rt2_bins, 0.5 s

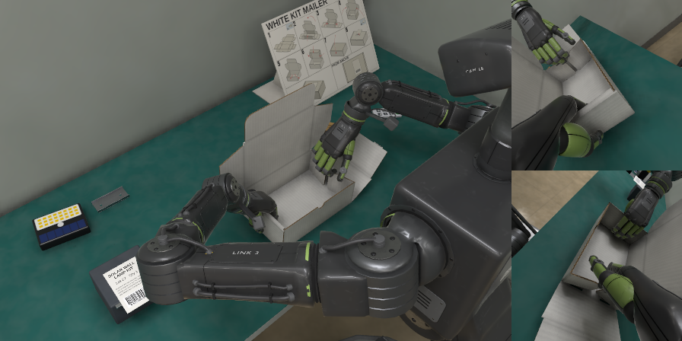R 412 -180 70, -3 -24 -97, 13 96 -24, 0, tips 64 96 80, 23 81 105, 5 84 111, -13 78 106, -31 68 91. L 424 100 21, -1 4 -100, 1 100 4, 4, tips 16 -50 121, 21 -68 125, 4 -69 124, -13 -69 122, -28 -69 109. Base. Camera -130 599 989, 53 -46 -71, -66 -75 0

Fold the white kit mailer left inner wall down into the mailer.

0 128 128 128 128 128 128 255 128 128 128 128 128 128 128 128 128 128 128 128 128 128 128 128 128 124 132 128 127 255 126 139 136 128 122 131 127 124 129 128 127 128 128 127 127 128 128 128
